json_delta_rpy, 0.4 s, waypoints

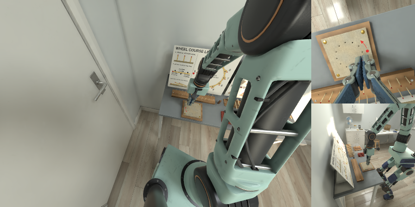R 415 148 81, 0 0 -100, -27 96 -1, 1. Camera -19 168 647, 48 26 -84, 47 -88 0

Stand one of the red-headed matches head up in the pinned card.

{"arm": {"position": {"x": -0.5, "y": -0.4, "z": -6.0}, "grip": 0.00}}
